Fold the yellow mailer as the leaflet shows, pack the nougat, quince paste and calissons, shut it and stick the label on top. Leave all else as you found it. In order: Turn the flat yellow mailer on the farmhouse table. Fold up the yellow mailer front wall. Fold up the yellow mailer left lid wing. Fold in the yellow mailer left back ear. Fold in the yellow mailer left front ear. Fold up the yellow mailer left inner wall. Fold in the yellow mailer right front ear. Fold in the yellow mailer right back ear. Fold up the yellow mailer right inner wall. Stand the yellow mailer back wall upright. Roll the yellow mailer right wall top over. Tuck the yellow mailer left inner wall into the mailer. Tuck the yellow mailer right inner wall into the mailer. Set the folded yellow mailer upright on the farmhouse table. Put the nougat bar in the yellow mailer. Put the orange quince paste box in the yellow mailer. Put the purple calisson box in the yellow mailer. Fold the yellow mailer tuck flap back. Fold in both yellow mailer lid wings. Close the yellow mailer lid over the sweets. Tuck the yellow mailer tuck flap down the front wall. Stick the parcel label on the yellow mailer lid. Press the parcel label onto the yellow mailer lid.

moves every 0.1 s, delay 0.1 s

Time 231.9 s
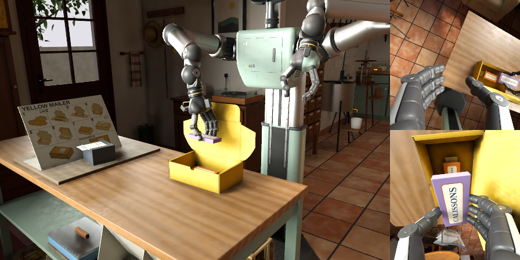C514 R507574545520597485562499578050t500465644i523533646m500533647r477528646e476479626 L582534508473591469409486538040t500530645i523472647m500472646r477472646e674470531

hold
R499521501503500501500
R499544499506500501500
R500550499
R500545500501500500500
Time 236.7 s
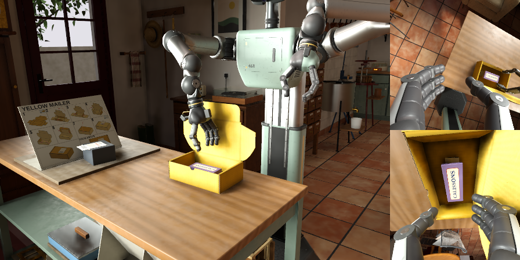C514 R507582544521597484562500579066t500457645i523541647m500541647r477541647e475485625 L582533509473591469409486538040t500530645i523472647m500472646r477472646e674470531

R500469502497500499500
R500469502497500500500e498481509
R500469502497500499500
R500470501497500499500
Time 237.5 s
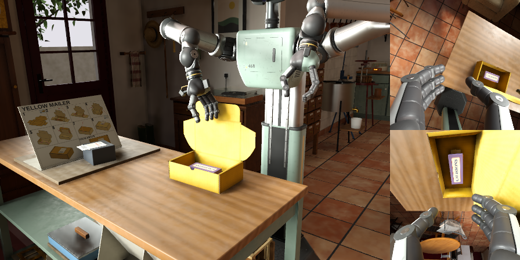C514 R507555545522594475562506578066t500457645i523541647m500541647r477541647e472472635 L582533508473591469409486538040t500530645i523472647m500472646r477472646e674470531

R500469502497500500500
R499469502497500499500
R500469501497500499500
R500470502497500499500
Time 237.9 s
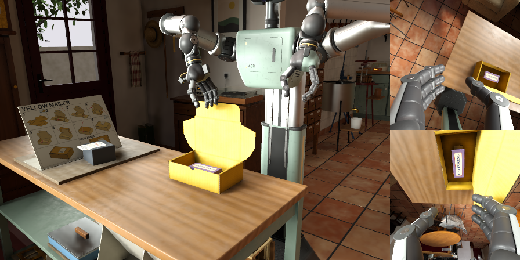C514 R507542545523592470562510578066t500457645i523541647m500541647r477541647e471466639 L582533509473591469409486538040t500530645i523472647m500472646r477472646e674470531

R500475502497500499500
R499487502
hold
hold
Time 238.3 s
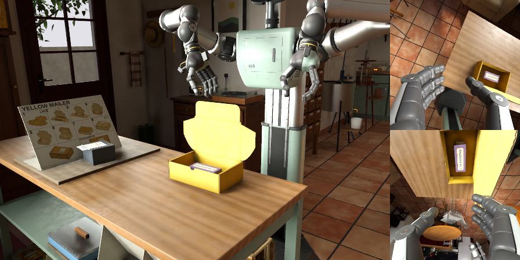C514 R507532545524591466562512577066t500457645i523541647m500541647r477541647e471463642 L582533509473591469409486538040t500530645i523472647m500472646r477472646e674470531

hold
B503498502
B511493508
B519488515
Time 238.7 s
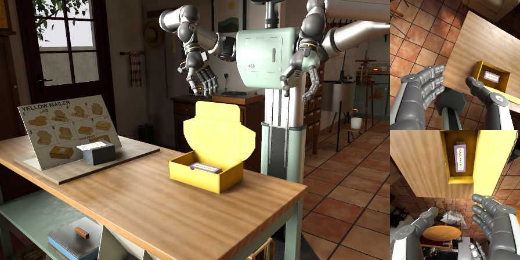C514 R507532544524591466562512577066t500457645i523541647m500541647r477541647e471463642 L582533508473591469409486538040t500530645i523472647m500472646r477472646e674470531

R496501500 B520488516
B513492510
hold
hold
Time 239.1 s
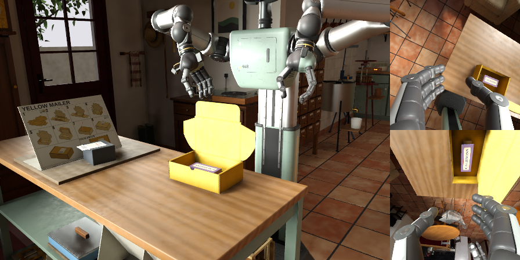C514 R501533537526591468559512580066t500457645i523541647m500541647r477541647e463463634 L578534504475592469407486535040t500530645i523472647m500472646r477472646e670470531

hold
hold
hold
hold
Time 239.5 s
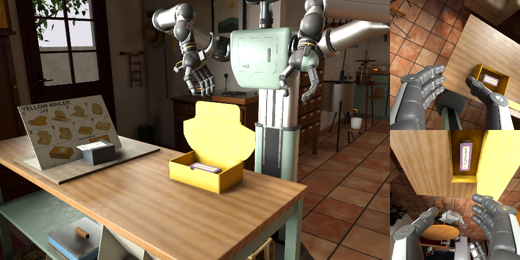C514 R504531539525591467559513580066t500457645i523541647m500541647r477541647e463463635 L581533506474591468407485534040t500530645i523472647m500472646r477472646e671470531

hold
hold
hold
R496515503500500498500t500501500i500499500m500499500r500499500 L492503511509510504500t500501500i500499500m500499500r500499500
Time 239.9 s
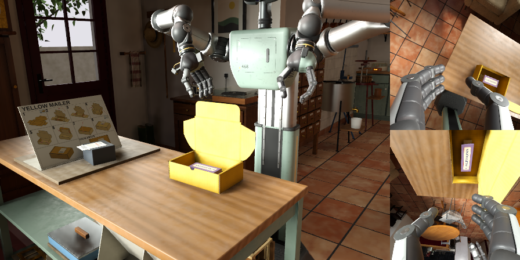C514 R502532538525591467559512580066t500457645i523541647m500541647r477541647e463463634 L579534505475591468407486535040t500530645i523472647m500472646r477472646e670470531

R488534501500500495500t500504500i500496500m500496500r500496500 L481509518518520509500t500505500i500495500m500495500r500495500
R483542500500500494500t500508500i500492500m500492500r500492500 L477512518520524512500t500507500i500493500m500493500r500493500
R482541500500500495500t500511500i500490500m500490500r500490500 L477512517519525514500
R484539501500499495500t500512500i500488500m500488500r500488500 L478512519518525517500
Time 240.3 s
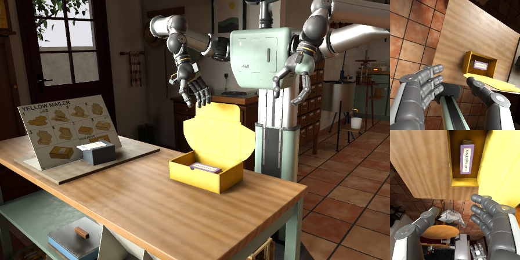C514 R499544538530590467560509580061t500460645i523538647m500538647r477538647e459471635 L573537512461592496420468550047t500533645i523468647m500468646r477468646e673476531

R486537503500500495500t500512500i500488500m500488500r500488500 L480512519515524520500
R487538504500501496500t500502500i500499500m500499500r500499500 L482513518512522523500
R486539503500501497500t500507499i500496499m500496499r500496499e496522499 L483514518510522525500
R485539503500501497500t500501500i500498500m500498500r500498500e497521499 L484515516508520526500
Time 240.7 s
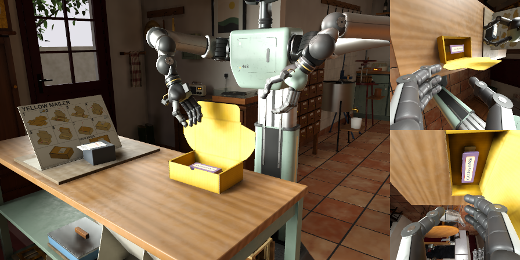C514 R492561538537587468560504580037t500471645i523526647m500526647r477526647e456483636 L563543520443575534454436562054t500536645i523465646m500465646r477465646e675485530

R484538504500501497500t500505500i500495500m500495500r500495500e499522498 L485516515505518528500
R484538505500501497500t500502500i500499500m500499500r500499500 L486516515502517530500
R485538506500501497500t500512497i500494498m500494498r500494498 L489516515499515531500
R486538506501501498500t500501500i500498500m500498500r500498500 L491516514497513532500
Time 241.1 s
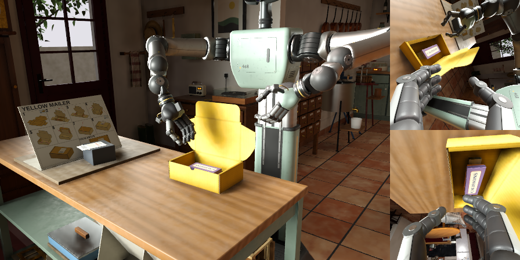C514 R485579539540586468561501579032t500474645i523524647m500524647r477524647e455492636 L556549527432544558502421562054t500537645i523465646m500465646r477465646e672491527

R487535506501501498500t500501500i500499500m500499500r500499500 L493515513496511530500
R492522504t500506499i500496500m500496500r500496500 L497509509497507519500e486510491
Rt500499501i500501500m500501500r500501500 L499503505
Rt500498501r500501500
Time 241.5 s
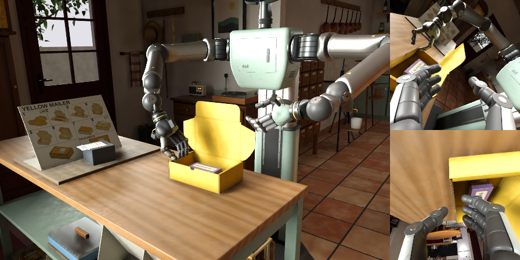C514 R480594541543585469562498579025t500478644i523521646m500521646r477521646e455501635 L553554532430518569542432561054t500537645i523465646m500465646r477465646e666498524

hold
hold
hold
R499500501 L499499500
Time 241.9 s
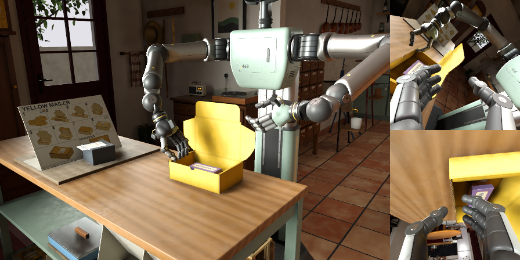C514 R480593541542585468562498578027t500477645i523522646m500522646r477522646e455501635 L554554533430518569543433561054t500537645i523465646m500465646r477465646e666498524

L498499501
R499499501
hold
hold
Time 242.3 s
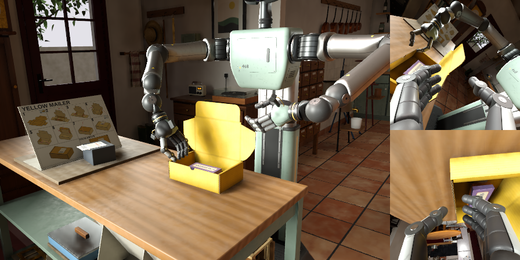C514 R480593541542585468562498578028t500477645i523522646m500522646r477522646e455501635 L553554532430518569543433561054t500537645i523465646m500465646r477465646e666498523

L500499501
R504506500 L495501505
R510517496 L486506513
R514526493 L479509518
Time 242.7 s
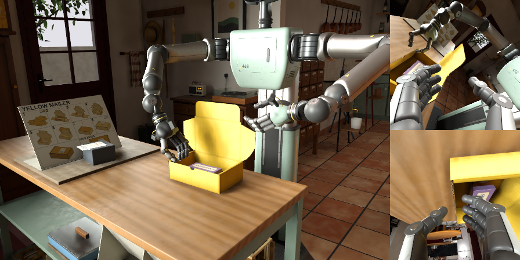C514 R481596540542585468562498578028t500477645i523522646m500522646r477522646e455501634 L551555534430518569543433561054t500537645i523465646m500465646r477465646e665498523

R515529492500501500500 L477510519
R511521494 L477510519499500501500
R505509498 L478509519
L484506515
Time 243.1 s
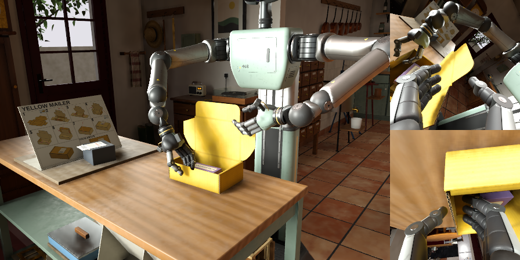C514 R486606537542585468563498578028t500477645i523522646m500522646r477522646e459509629 L541560541430517569543434561054t500537645i523465646m500465646r477465646e658501520

L492503509
hold
hold
hold
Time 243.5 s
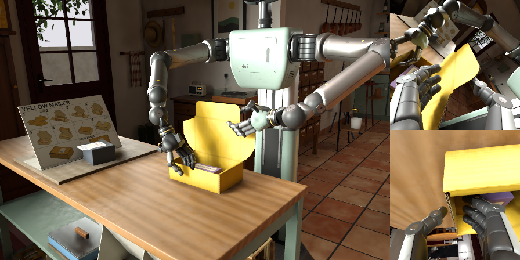C514 R486606537542585468563498578028t500477645i523522646m500522646r477522646e459509628 L538561544430518569543434561054t500537645i523465646m500465646r477465646e655502519

hold
R500499502 L500499502
L501499502
L501499502
hold
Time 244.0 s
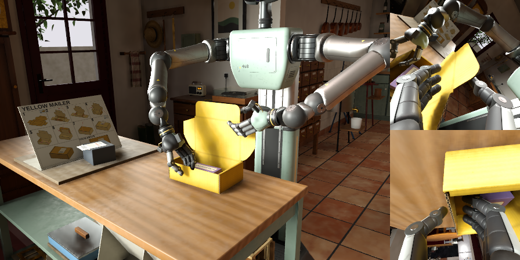C514 R486606537542585468563498578028t500477645i523522646m500522646r477522646e459509629 L539561544430518569543434561054t500537645i523465646m500465646r477465646e655502519

hold
Rt500502500i500499500m500499500r500499500
Rt500505500i500496500m500496500r500496500
hold
Rt500505500i500496500m500496500r500496500
Rt500505500i500496500m500496500r500496500
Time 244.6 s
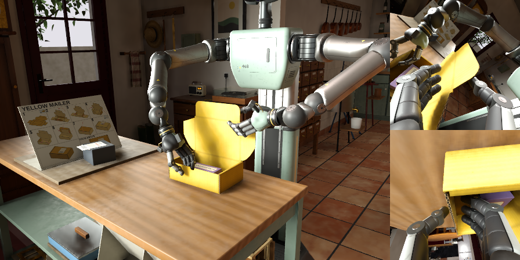C514 R486606537542585468563498578021t500480645i523519646m500519646r477519646e459509629 L539561544430518569543434561054t500537645i523465646m500465646r477465646e655502519

Rt500505500i500496500m500496500r500496500
Rt500505500i500496500m500496500r500496500
Rt500505500i500496500m500496500r500496500
Rt500505500i500496500m500496500r500496500
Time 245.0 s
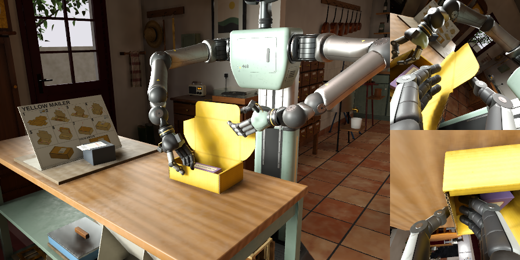C514 R486606537542585468563498578012t500485645i523515646m500515646r477515646e459509629 L539561544430518569543434561054t500537645i523465646m500465646r477465646e655502519

Rt500505500i500496500m500496500r500496500
Rt500499500i500496500m500496500r500496500
Ri500496500m500496500r500495500
Ri500496500m500496500r500495500
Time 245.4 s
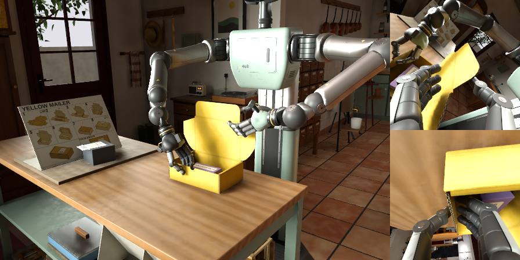C514 R486606537542585468563498578005t500487645i523510646m500510646r477510646e459509629 L539561544430518569543434561054t500537645i523465646m500465646r477465646e655502519

Ri500496500m500495500r500495500
Ri500496500m500495500r500496500
Rt500504499i500499500m500499500r500499500
Rt500513495i500496498m500496498r500495498
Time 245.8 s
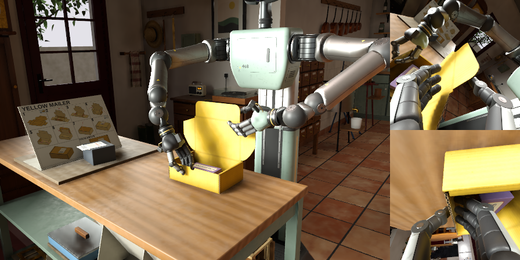C514 R486606537542585468563498578002t500486645i523506646m500506647r477506647e459509629 L539561544430518569543434561054t500537645i523465646m500465646r477465646e655502519

Rt500521490i500492496m500492495r500491495
Rt500523488i500490495m500490495r500488494
R501501501m500490495r500488494
R501503502i500489495m500489495r500487494 L500499502500500499500
R501504502 L499499502501498496500
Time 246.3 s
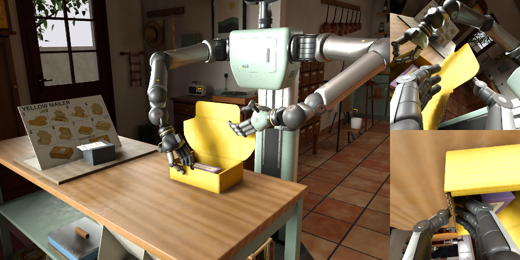C514 R486606537542585468563498578000t500490644i523505646m500505646r477505646e459509628 L539561544430518569543434561054t500537645i523465646m500465646r477465646e655502519

R500505502 L498499501503495493500
R500506502 L498498500503494492500
L498499500503494492500
R501507502 L498499500504494492500
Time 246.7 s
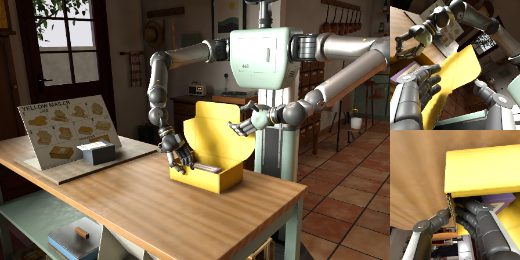C514 R486606537542585468563499578000t500490644i523505645m500505646r477505646e459509628 L538561545428522565534428561054t500537645i523465646m500465646r477465646e657501519

L497499500504495492500
L497499500504495492500
L497500499504495492500
L498500499505496493500
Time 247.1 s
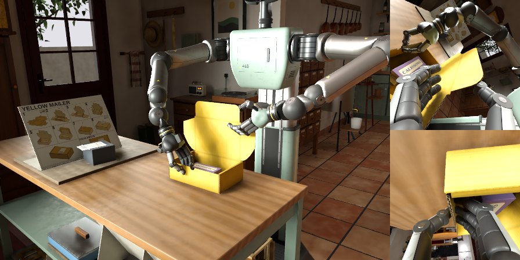C514 R486606537542585468563499578000t500490644i523505645m500505646r477505646e460509628 L537561544426527561521422560054t500537645i523465646m500465646r477465646e658500520

L498500498507497493500
L498501497508497493500
L498502498507497494500e494498497
L498503498507498494500
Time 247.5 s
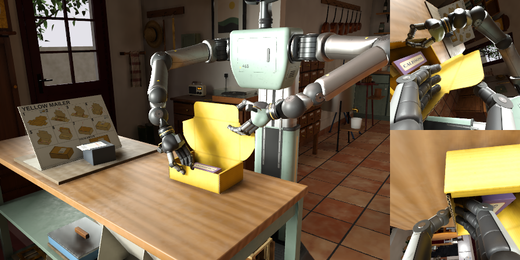C514 R486606537542585468563499578000t500490644i523505645m500505646r477505646e460510628 L536561543425530559507415552055t500537645i523465646m500465646r477465646e658500520

L498503497508498493500t500499500
L498504497509498493500
L498505498509499493500
L498506498509499492500t500497500i500501500m500501500r500501500
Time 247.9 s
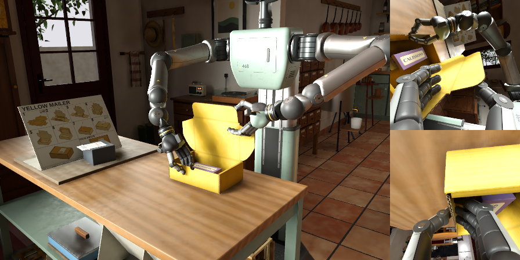C514 R486606537542585468563499578000t500490644i523505645m500505646r477505646e460509628 L535562542426530560498410543056t500539645i523465646m500465646r477465646e656500519

L499507499509499492500t500493499i500503500m500503500r500502500
L499508500510499492500t500490499i500504500m500504500r500503500
L499509500510499491500
L500510499509498491500t500491499
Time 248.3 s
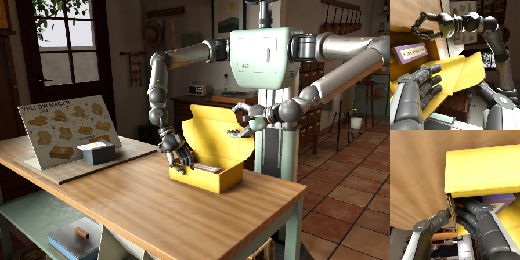C514 R486606537542585468563499578000t500490644i523505645m500505646r477505646e460509628 L534564540428530563489406532055t500540645i523467647m500467646r477468646e652501518

L500511498509499491500t500493500i500500499m500499500r500498501
L500512498509499491500t500494500i500499500r500496501
L500514497509499490500t500495500i500498500m500498500r500494501
L500518496510498489500t500495499
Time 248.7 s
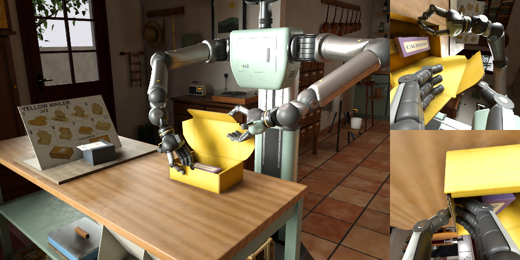C514 R486606537542585467563499578000t500490644i523505645m500505646r477505646e460510628 L533567539431530566478405520055t500541645i523468646m500468646r477471646e649503517

L499523495511497488500t500492499r500496500
L499527497509498490500t500488499i500501500m500501500r500499500
L499526499t500482498i500504500m500504500r500503500
L500517501501500498500t500477496i500507499m500507499r500505499
